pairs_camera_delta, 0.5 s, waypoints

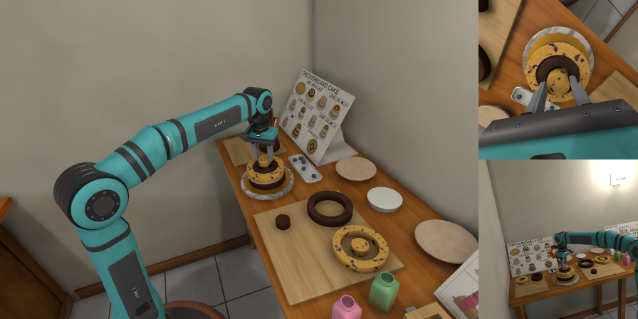R 91 -9 1014, 15 81 56, -88 -15 46, 44. Base. Camera 702, -16 -81 -56

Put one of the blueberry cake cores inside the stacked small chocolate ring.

position x=+3 y=+21 z=+15 rotation rx=+0.5 ry=-0.1 rz=+0.1 grip=-1 | base forward=+0 left=+0 turn_left=+0.0
